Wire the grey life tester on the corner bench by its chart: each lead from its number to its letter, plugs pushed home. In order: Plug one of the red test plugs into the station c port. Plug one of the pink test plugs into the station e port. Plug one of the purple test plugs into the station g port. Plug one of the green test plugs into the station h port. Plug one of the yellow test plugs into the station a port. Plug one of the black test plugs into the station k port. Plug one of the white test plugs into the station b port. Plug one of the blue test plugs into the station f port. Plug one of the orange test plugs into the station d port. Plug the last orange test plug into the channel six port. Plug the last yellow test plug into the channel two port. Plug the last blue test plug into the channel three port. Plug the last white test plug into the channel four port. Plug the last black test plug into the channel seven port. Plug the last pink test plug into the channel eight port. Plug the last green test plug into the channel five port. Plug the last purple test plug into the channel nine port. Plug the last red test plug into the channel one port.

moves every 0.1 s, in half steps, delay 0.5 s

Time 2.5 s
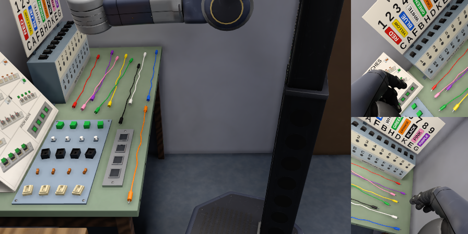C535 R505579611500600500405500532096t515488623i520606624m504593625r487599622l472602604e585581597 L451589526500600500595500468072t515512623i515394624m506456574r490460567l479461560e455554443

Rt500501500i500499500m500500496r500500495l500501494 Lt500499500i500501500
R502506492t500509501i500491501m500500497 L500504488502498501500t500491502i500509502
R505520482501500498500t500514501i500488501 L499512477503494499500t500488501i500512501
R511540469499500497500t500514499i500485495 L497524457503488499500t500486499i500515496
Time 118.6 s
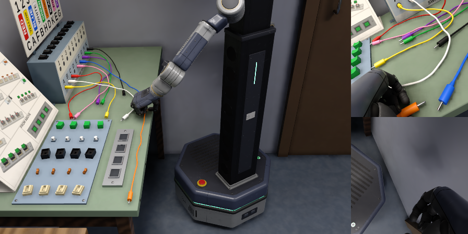C535 R603704636523587455460550577009t518530607i518565608m506543574r490540566l479539560e558604598 L469684528500597523600501495010t517470606i518435608m506456574r490460566l478461559e548588540

Li501505500
Lt500497500i501505500
Lt500497500i501505500
Lt500501499i500501499
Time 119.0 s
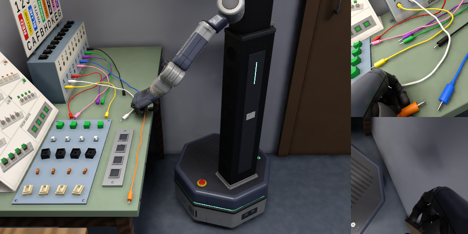C535 R603704636523587456460550577009t518530607i518565608m506543574r490540566l479539560e558604598 L469684528500597523600501495007t517469606i518438608m506456574r490460566l478461559e548588540

Lt501495497i501505496m500500499r500500499l501500499
L499504502t501489494i502510493m500500497r500500497l501500497
Lt501485493i502513492
Lm500500497r500500497l500500497
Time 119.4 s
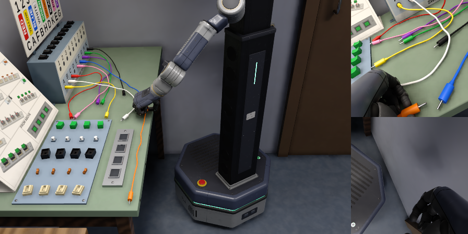C535 R603704636523587455460550577009t518530607i518565608m506543574r490540566l479539560e558604598 L469684528500597523600501495003t518467607i519443609m506456574r490460566l478461559e548588540

Lt501486494i501514493m500500497r500500497
L499498502m500500497l500500498
L499486502m500500497r500500497l501499498e502482488
L498472503499500497500t502488494i501512493m500500497l501499498e505470482
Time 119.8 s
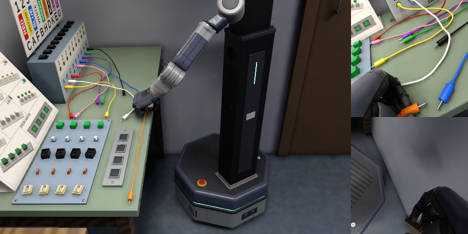C535 R603704636523587456460550577009t518530607i518565608m506543574r490540566l479539560e558604598 L469684528500597523600501495001t518466605i520444607m506456572r490460564l479461557e548589540

L497464514499500495500t502493496i500508495m500500497r500499497l500499498e509468484
L495464529500502491500t502495497i501506496m500500497l500500498e510470487
L491460552500502484500l500499498e502466480
L485458570499502477500t501494497i502507496m500499498r499499499e493466473
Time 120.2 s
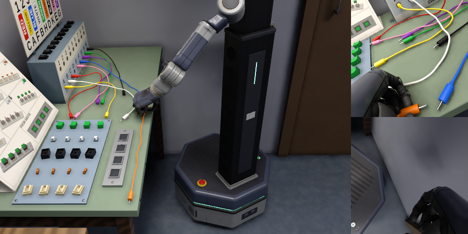C535 R603704636523587455460550577009t518530607i518565608m506543574r490540566l479539560e558604598 L469683528500597523600501495000t517465606i520444608m506456568r490460560l479460554e549587540

L482454584498502471500i501508496l500499499e485484478
L481452590500502468500t501492496i501509495r500499499e484518496
L479452598499500469500t501491495i501511494r500498499e484558521
L479454605496500470500t501489494i502512493e476590542
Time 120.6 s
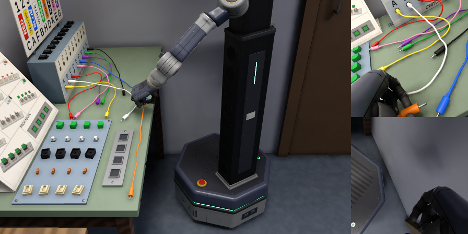C535 R603704636523587456460550577009t518530607i518565608m506543574r490540566l479539560e558604598 L468675534508597522600493494001t518466606i519443608m506456564r490459557l479459552e550580536

L478456612496500475500t501488493i503513492e463602553
L478460616497500480500t501486493i503514491e447584537
L480468620498500487500e437564517
L482476621499500493500
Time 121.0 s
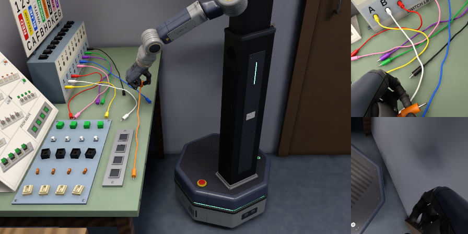C535 R603704636523587456460550577009t518530607i518565608m506543574r490540566l479539560e558604598 L465666551527594521596474492001t518466606i519444608m506455563r490458556l478458551e548579533

L476482622501496498500
L467484619502488501500
L452490597500474504500
L433498565499458511500
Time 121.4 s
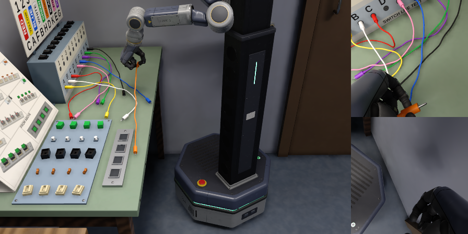C535 R603704636523586455460550577009t518530607i518565608m506543574r490540566l479539560e558604598 L460656579542589519591458493001t518465606i519444608m506455563r490457556l478458551e537601543

L424504528499446513500t502489494i503512492
L425508499498442515500t501490495i502511494
L430512481495442513500t501492496i502509495
L436514475493442512500t501490495i502511494
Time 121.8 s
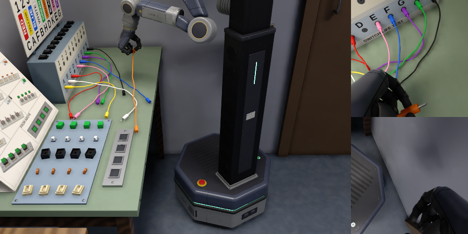C535 R603704636523586455460550577009t518530607i518565608m506543574r490540566l479539560e558604598 L453653604540589523591459502001t518465606i519444608m506455563r490457556l478458551e522615553

L441514474492442514500t501489494i502512492
L450516471490442513500t502487493i503514491
L457516471490442510500t502486493
L463516468489440507500t502489494i502512492
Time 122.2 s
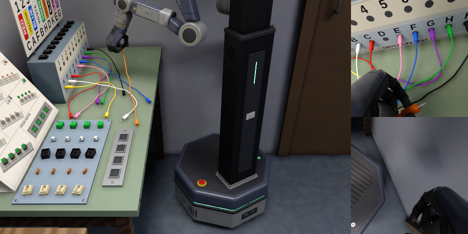C535 R603704636523586455460550577009t518530607i518565608m506543574r490540566l479539560e558604598 L436655606519592534586468540001t518465606i519444608m506455563r490457556l478458551e517621566

L469516466487440506500t501490495i502511493
L469516466487442506500t501495498i501506497
L469516469488446505500t501493497i501508495
L470516472487450502500t501495498i498507496
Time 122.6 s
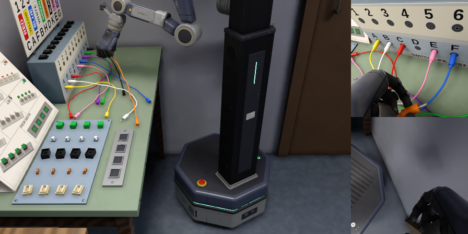C535 R603704636523586455460550577009t518530607i518565608m506543574r490540566l479539560e558604598 L423659600496595531563478575001t518465606i519444608m506455563r490457556l478458551e512624575

L468520479490462501500i500507496
L461530487495476501500
L461534492497486501500t501494497
L467530497t501493496
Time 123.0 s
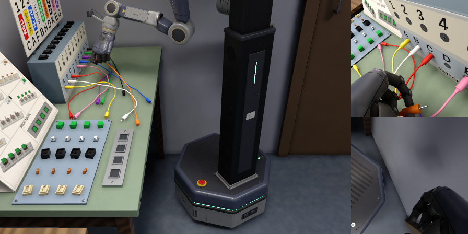C535 R603704636523586455460550577009t518530607i518565608m506543574r490540566l479539560e558604598 L415662593482597518526487596001t518466606i520444608m506455563r490457556l478458551e505625587

L479518500t502491496i502509495
Lt501493497i501507496
Lt501494497
L503498499
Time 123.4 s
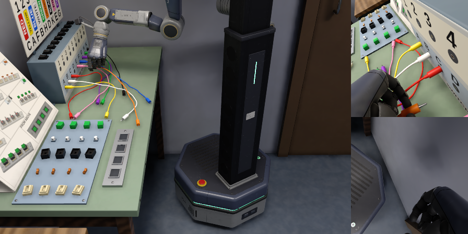C535 R603704636523586455460550577009t518530607i518565608m506543574r490540566l479539560e558604598 L407669589479597508505492600002t518466607i519444608m506455563r490457556l478458551e496624599

hold
L498498499499498502500
L490498497499496502500
L483498497499496502500
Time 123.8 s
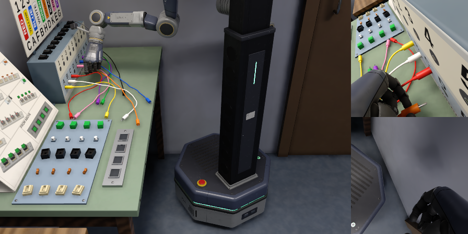C535 R603704636523586455460550577009t518530607i518565608m506543574r490540566l479539560e558604598 L404671589479597508504493600002t518466606i519444608m506455563r490457556l478458551e494623601

L480496498
L481498501e481490521
L484498500
L486498501500498500500
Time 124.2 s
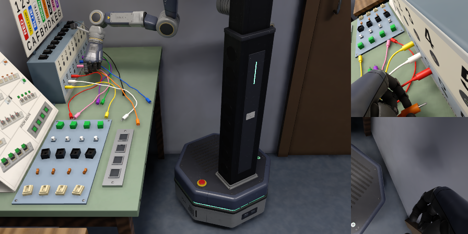C535 R603704636523586455460550577009t518530607i518565608m506543574r490540566l479539560e558604598 L402671589478597508503493600002t518466606i519444608m506455563r490457556l478458551e493623602

L487498499
L487498499500496500500
L487498499500492500500
L489498499
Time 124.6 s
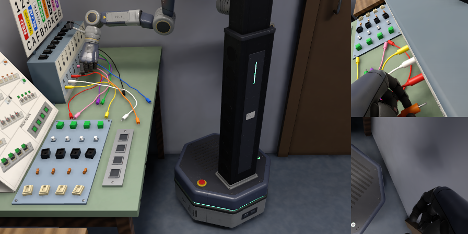C535 R603704636523586455460550577009t518530607i518565608m506543574r490540566l479539560e558604598 L398671589477597507502493600002t518466606i519444608m506455563r490457556l478458551e489621606

L496498500
Lt502493496i502508495
Lt502491495i502509494
Lt502489494i502511493
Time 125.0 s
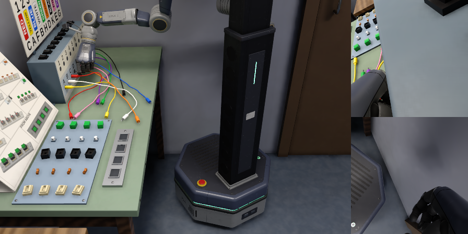C535 R603704636523586455460550577009t518530607i518565608m506543574r490540566l479539560e558604598 L395671589478597506498493600001t518466606i519444608m506455563r490457556l478458551e485619608

L497498501502498501500t503482490i503517489
L493498501502496501500t504476484i504523482
L490498501500494500500
L493498501500494500500t505475483i505524482
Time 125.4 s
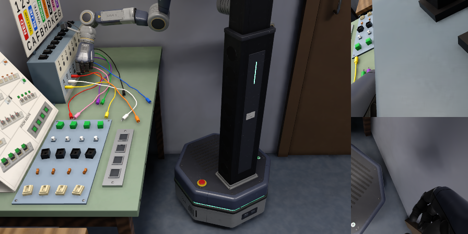C535 R603704636523586455460550577009t518530607i518565608m506543574r490540566l479539560e558604598 L394671589477597506498493600001t517466606i519444608m506455563r490457556l478458551e484619609

L493496501500494500500
L489496499500494500500
L485498498500492500500
L482498499500490500500
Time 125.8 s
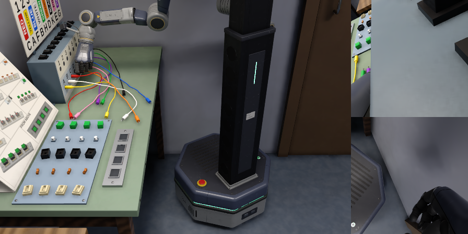C535 R603704636523586455460550577009t518530607i517565608m506543574r490540566l479539560e558604598 L393671589477597506495493600000t516465605i519444607m506455563r490457556l478458551e482618610

L478496502502490501500
L478498502502490501500
L481498501500492500500
L482498499
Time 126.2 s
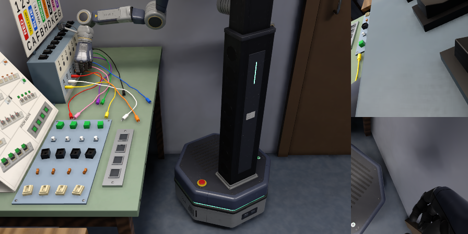C535 R603704636523586455460550577009t518530607i518565608m506543574r490540566l479539560e558604598 L393671589478597504491493599000t515464606i519444608m506455563r490457556l478458551e480617611

hold
L482498499501502503500
hold
Lt508477485i506523482
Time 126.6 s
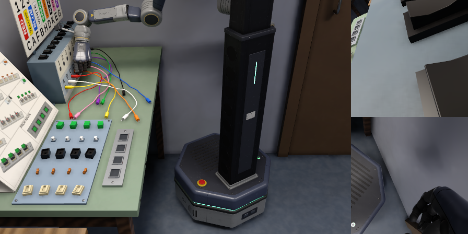C535 R604705636523586455460550577009t518530607i518565608m506543574r490540566l479539560e558604598 L391671589478598503482493598000t513464605i519444608m506455563r490457556l478458551e475614613

L489498499t504488494i503513493
L498500499500500500500t500501500i500501500
L503502499t500502500i500499500
L504502500t500503500i500498500
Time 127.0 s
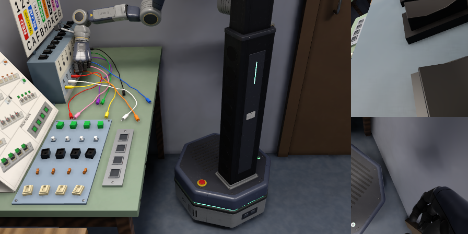C535 R604705636523586455460550577009t518530607i518565608m506543574r490540566l479539560e558604598 L391671589478598502482494598000t513464605i519444608m506455563r490457556l478458551e475614613

L509494500t501504500i500497500
L516484500t502507502i499492499m500501503r500501502l500501502
L523472499t503507502m500501507r500501504l500501503
L532466497t503503500i499496499m500502507r500503505l501503504
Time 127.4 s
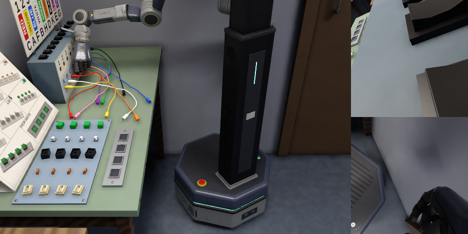C535 R603704636523586455460550577009t518530607i518565608m506543574r490540566l479539560e558604598 L391671589478597502482494598001t513465606i518443609m506455563r490457556l478458551e476615613

L543462497t503499499m500500506r500501506l501501505
L555458497i500501500m500500505l500500503
L553444496501500503500r500500504l500500503
L540426495r500500502
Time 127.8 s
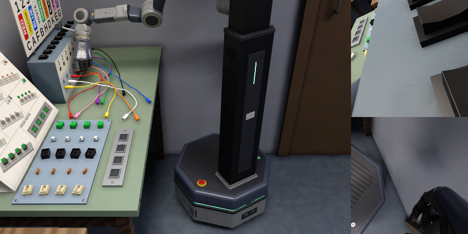C535 R603704636523586455460550577009t518530607i518565608m506543574r490540566l479539560e558604598 L394668589478598502482493598011t515472607i518436608m506456566r490458558l478459553e479616612

L527418497r500500502l500500502
L520422497500500500500r500500501l500500501
L513438498
L509456496
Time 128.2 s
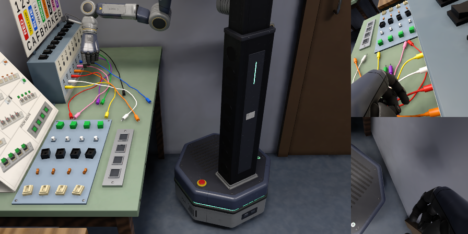C535 R603704636523586455460550577009t518530607i518565608m506543574r490540566l479539560e558604598 L404658589477597503482493598010t517471606i518435607m506457573r490459564l478460557e488620609

L506474497
hold
hold
hold
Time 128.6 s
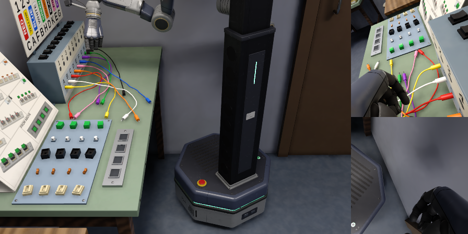C535 R603704636523586455460550577009t518530607i518565608m506543574r490540566l479539560e558604598 L408644588476597503482493598010t518471606i518435607m506457574r490459566l478461559e489620609

hold
hold
L504498498
hold
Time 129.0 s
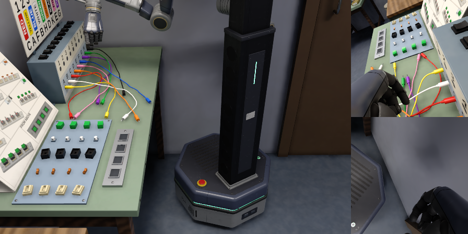C535 R603704636523586455460550577009t518530607i518565608m506543574r490540566l479539560e558604598 L409639588477597503482493598010t518471606i518435607m506457574r490460566l478461559e488619610

L504498498
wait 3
B499502505
B498504512
B497507520
B496510527
B494513535
B493516543
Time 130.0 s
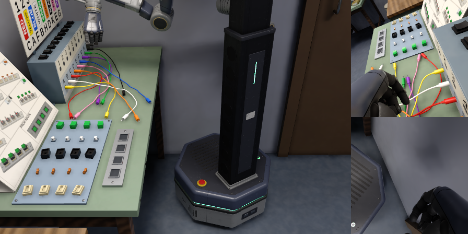C535 R603704636523586455460550576009t518530607i518565608m506543574r490540566l479539560e558604598 L409639587477597503482493598010t518471606i518435607m506457574r490460566l478461559e487619610

B492518549
B491520555
L501498498 B489522561
B488524567
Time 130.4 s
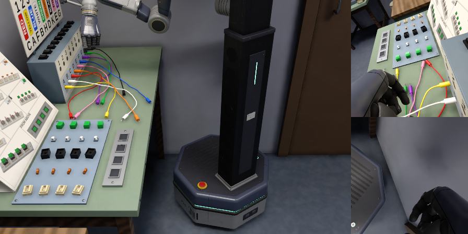C535 R597704636527586457454550573009t518530607i518565608m506543574r490540566l479539560e555604595 L407639572476597501474493596010t518471606i518435607m506457574r490460566l478461559e484619601

B487525571
B487526574
B486528577
B486529580
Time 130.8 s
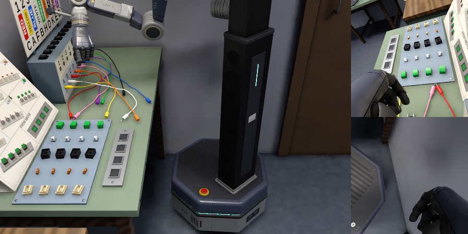C535 R583704634533586462442550564009t518530607i518565608m506543574r490540566l479539560e549604586 L407639539477597497458493591010t518471606i518435607m506457574r490460566l478461559e478619580

B486529582
B485529583
B485530583
B485530583
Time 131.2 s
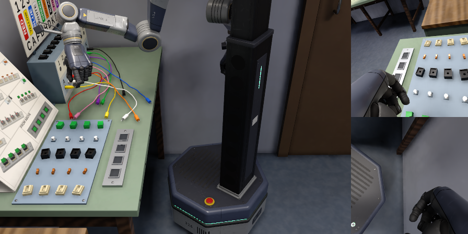C535 R566704628541586471429550550009t518530607i518565608m506543574r490540566l479539560e543604574 L415639496478597492439493579010t518471606i518435607m506457574r490460566l478461559e475619552

B486529581
B486528579
B486527576
B487526572
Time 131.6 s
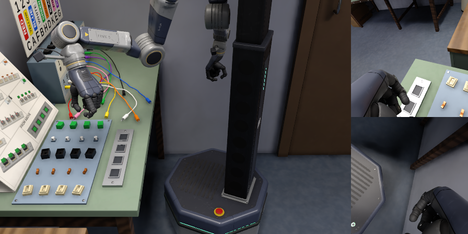C535 R549704617547586482419550531009t518530607i518565608m506543574r490540566l479539560e541604558 L436639451481597487421493562010t518471606i518435607m506457574r490460566l478461559e480619521

B488524568
B489522563
B490521558
B492519552
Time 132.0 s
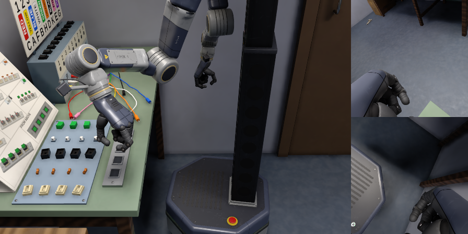C535 R536704602550586494414550510009t518530607i518565608m506543574r490540566l479539560e542604544 L465639414485597482409493541010t518471606i518435607m506457574r490460566l478461559e492619492

B493516545
B494513538
B495511530
B496509523
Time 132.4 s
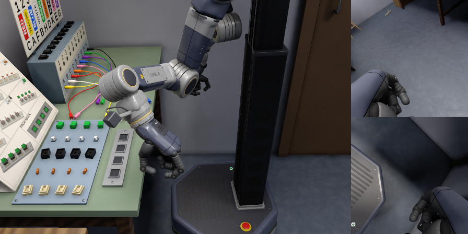C535 R528704588550586504414550494009t518530607i518565608m506543574r490540566l479539560e545604532 L496639391488597480403493523010t518471606i518435607m506457574r490460566l478461559e506619472

B497506515
B499502508
hold
hold
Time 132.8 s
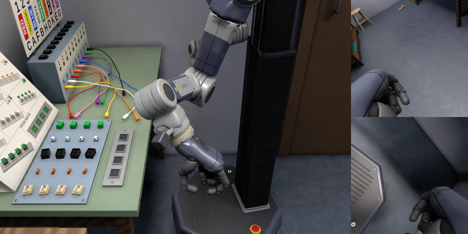C535 R525704580549586510415550483009t518530607i518565608m506543574r490540566l479539560e548604526 L516639379491597479401493511010t518471606i518435607m506457574r490460566l478461559e517619462

hold
hold
hold
hold
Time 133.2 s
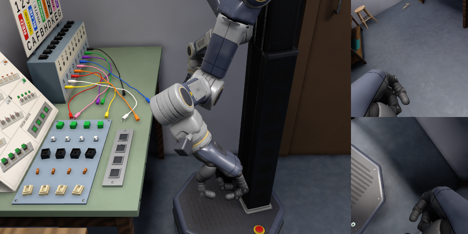C535 R524704577549586511416550481009t518530607i518565608m506543574r490540566l479539560e549604524 L521639377491597478401493508010t518471606i518435607m506457574r490460566l478461559e519619459

hold
hold
R486498497
R468496491
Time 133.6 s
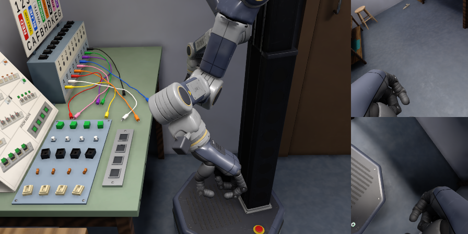C535 R524704578549586511416550481009t518530607i518565608m506543574r490540566l479539560e549604524 L521639377491597478401493508010t518471606i518435607m506457574r490460566l478461559e519619459

R447492484499500502500
R428488477498500503500e482504495
R410476472500500504500e476504493
R402462470499500506500e478504494
R408440471496502507500e485500494
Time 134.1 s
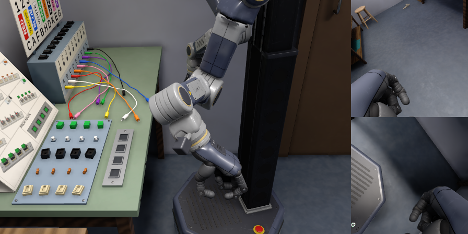C535 R522704577549586511416550481009t518530607i518565608m506543574r490540566l479539560e548604524 L521639377491597478401493508010t518471606i518435607m506457574r490460566l478461559e519619459

R423420474493502508500e492494491
R446402478492502509500e496488486
R462392483492504509500e502486485
R447384484489504515500i499506501e498492492
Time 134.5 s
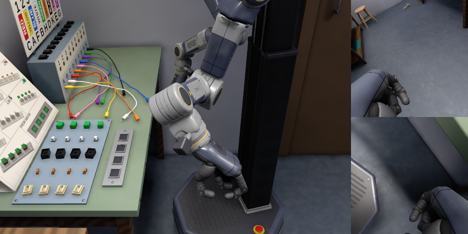C535 R505700571547588511415548480009t518530607i518565608m506543574r490540566l479539560e544605523 L521639377491597478401493508010t518471606i518435607m506457574r490460566l478461559e519619459

R447396479488504514500i500502500e490500497
R434412474487504515500e481510505
R419430468485502519500e472520512
R410452460483500522500e476528526
